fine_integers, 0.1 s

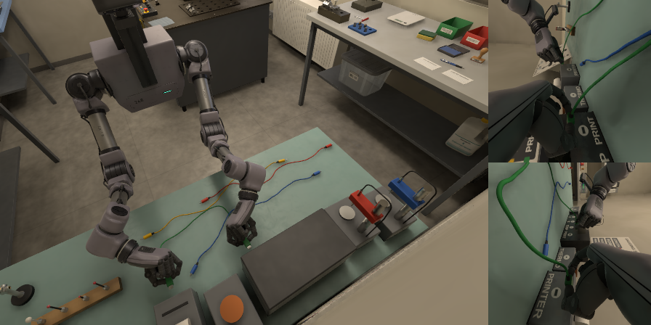R 759 -191 71, 79 0 -62, 12 98 16, 5, tips 15 32 108, 22 60 109, 5 45 62, -12 44 55, -28 40 50. L 771 58 71, 79 -3 -61, -8 98 -16, 5, tips 15 -32 108, 22 -59 109, 5 -45 62, -12 -43 55, -28 -40 50. Base. Camera 1012 -42 815, -56 26 -78, 48 88 -5
75892,-19096,7118,2250,22280,1154,486,1472,3245,10828,2204,5972,10915,500,4490,6225,-1186,4369,5533,-2781,4042,5049,77145,5774,7110,-1769,22228,-1325,525,1483,-3157,10819,2194,-5875,10941,500,-4489,6235,-1180,-4306,5517,-2777,-4024,5048,0,0,0

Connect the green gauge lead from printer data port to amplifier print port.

75983,-19093,6806,2258,22367,1143,0,1676,4164,10433,2104,4973,10314,500,4470,6252,-1187,4367,5567,-2738,3965,5120,77142,5874,6810,-1773,22232,-1324,0,1738,-4185,10336,2094,-4880,10355,500,-4472,6263,-1187,-4280,5514,-2794,-4001,5080,1,11,5
